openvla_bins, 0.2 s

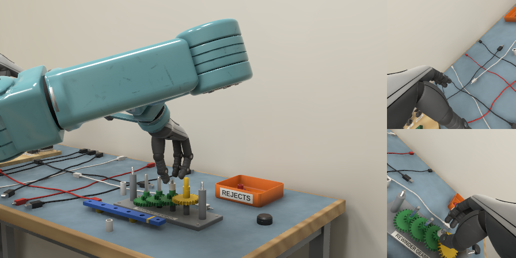R -45 96 1094, 4 97 23, 62 -21 75, 24, tips 15 27 124, 24 66 125, 7 66 125. L -448 -55 1298, 1 98 17, -62 14 -77, 96, tips 15 12 123, 21 -106 124, 4 -106 125. Base. Camera 375, -1 -98 -17

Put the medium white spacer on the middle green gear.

120 117 119 128 150 132 64 128 128 128 128 128 128 128 128 128 128 128 128 128 128 128 255 128 128 128 128 128 128 128 128 128 128 128 128
